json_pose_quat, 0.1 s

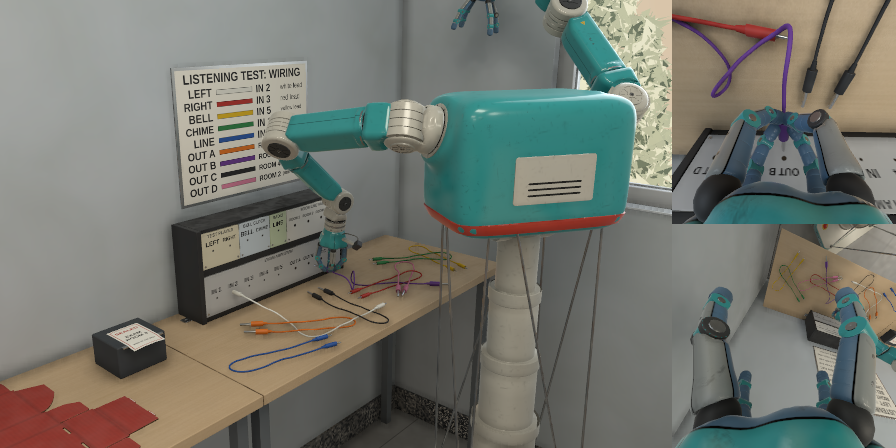R 480 -90 1487, 14 10 -98, -17 98 7, 126, tips 0 -73 123, 72 0 123, 0 72 123, -72 0 123. L 391 370 824, 13 8 -99, -98 17 -11, 7, tips 0 6 120, 8 0 121, 0 -15 123, -14 0 123. Base. Camera -1316 776 1485, 93 -23 -29, -24 -97 -1
{"right": {"position": [0.480, -0.090, 1.487], "rotation": [0.076, -0.080, 0.993, 0.043], "gripper": 0.126, "thumb": [0.000, -0.073, 0.123], "index": [0.072, 0.000, 0.123], "middle": [0.000, 0.072, 0.123], "ring": [-0.072, 0.000, 0.123]}, "left": {"position": [0.391, 0.370, 0.824], "rotation": [0.075, -0.642, 0.763, -0.011], "gripper": 0.007, "thumb": [0.000, 0.006, 0.120], "index": [0.008, 0.000, 0.121], "middle": [0.000, -0.015, 0.123], "ring": [-0.014, 0.000, 0.123]}, "base": [0.000, 0.000, 0.000]}

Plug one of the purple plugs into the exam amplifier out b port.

{"left": {"position": [0.390, 0.370, 0.824], "rotation": [0.075, -0.641, 0.764, -0.012], "gripper": 0.000, "thumb": [0.000, -0.008, 0.110], "index": [-0.016, 0.000, 0.103], "middle": [0.000, 0.013, 0.104], "ring": [0.014, 0.000, 0.103]}}
